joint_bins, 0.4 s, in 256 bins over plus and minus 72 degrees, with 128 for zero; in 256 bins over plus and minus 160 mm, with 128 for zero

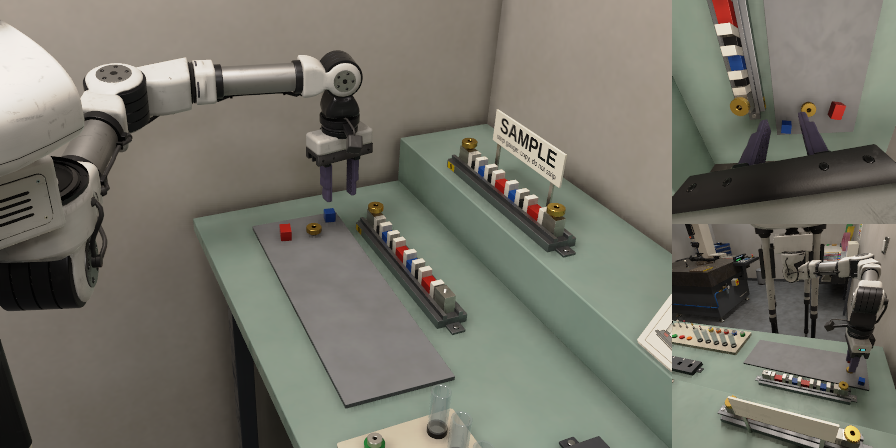R joints -53 100 93 81 80 88 74, 819 120 97, 1 0 -100, -98 21 -1, 40. Torso joints 631. Base. Camera 5 -752 751, 58 63 -52, 74 -67 1

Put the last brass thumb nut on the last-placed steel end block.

117 128 131 141 129 123 96 92 128 128 128 128
